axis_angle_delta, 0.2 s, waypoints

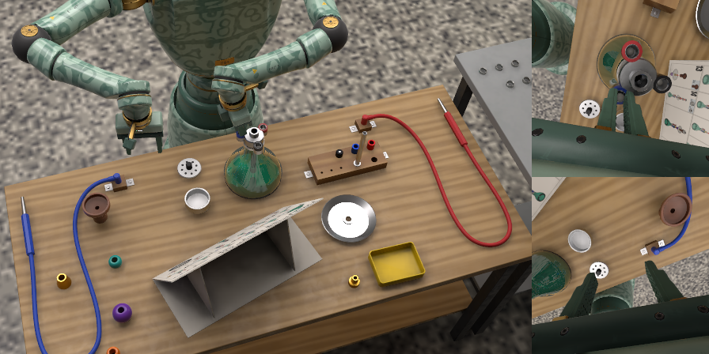R 464 -301 254, 1 0 -100, -22 -98 0, 68. L 452 -38 223, 0 15 -99, 100 4 1, 11. Base. Camera 1534 -367 1719, -51 19 -84, 31 95 3

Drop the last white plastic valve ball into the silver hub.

right position: 0.0 0.0 0.0; rotation: 0.38 -0.86 -0.35 0.1
left position: 0.0 0.0 -0.2; gripper: 0.9
